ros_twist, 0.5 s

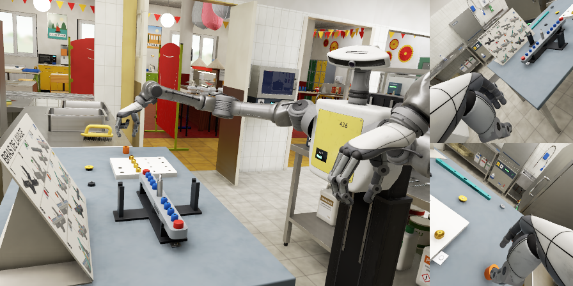R 733 -635 96, 0 1 -100, 100 1 0, 29, tips 14 20 134, 16 82 135, 7 47 80, -11 43 71. L 467 449 221, 0 0 -100, -97 26 0, 36, tips 14 -24 134, 25 -77 135, 7 -77 135, -11 -77 131. Base. Camera 964 911 440, -39 -89 -23, -92 38 9

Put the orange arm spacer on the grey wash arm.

right_twist: {linear: {x: 0.000, y: -0.048, z: -0.065}, angular: {x: 0.01, y: -0.01, z: -0.02}}
right_gripper: {position: 0.029}
right_thumb: {thumb_x: 0.000, thumb_y: 0.000, thumb_z: 0.000}
right_index: {index_x: 0.000, index_y: 0.000, index_z: 0.000}
right_middle: {middle_x: 0.000, middle_y: 0.000, middle_z: 0.000}
right_ring: {ring_x: 0.000, ring_y: 0.000, ring_z: 0.000}
left_twist: {linear: {x: 0.000, y: 0.000, z: 0.000}, angular: {x: 0.00, y: 0.00, z: 0.00}}
left_gripper: {position: 0.037}
left_thumb: {thumb_x: 0.000, thumb_y: 0.000, thumb_z: 0.000}
left_index: {index_x: 0.000, index_y: 0.000, index_z: 0.000}
left_middle: {middle_x: 0.000, middle_y: 0.000, middle_z: 0.000}
left_ring: {ring_x: 0.000, ring_y: 0.000, ring_z: 0.000}
cmd_vel: {linear: {x: 0.000, y: 0.000}, angular: {z: 0.000}}
